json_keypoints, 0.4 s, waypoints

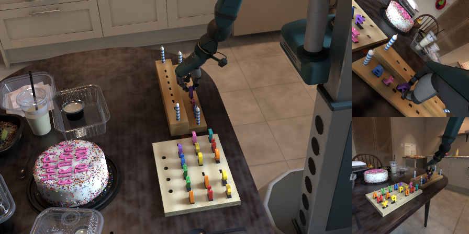R 146 497 79, 11 -7 -99, 3 100 -6, 2, tips 15 33 124, 16 56 125, 7 44 72. Base. Camera -1133 700 1016, 77 -9 -63, -16 -99 -6
{"arm": {"points": [133.2, 505.2, 198.4, 146.0, 486.3, 80.1, 146.6, 507.9, 78.7], "thumb": [14.9, 33.1, 124.2], "index": [16.1, 55.5, 125.1], "middle": [6.5, 44.0, 71.6]}, "base": [0.0, 0.0, 0.000]}

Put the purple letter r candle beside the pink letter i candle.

{"arm": {"points": [131.6, 504.8, 194.2, 144.7, 487.0, 75.8, 145.3, 507.0, 74.6], "thumb": [15.1, 35.7, 124.3], "index": [16.3, 53.5, 124.4], "middle": [6.5, 44.0, 71.5]}}
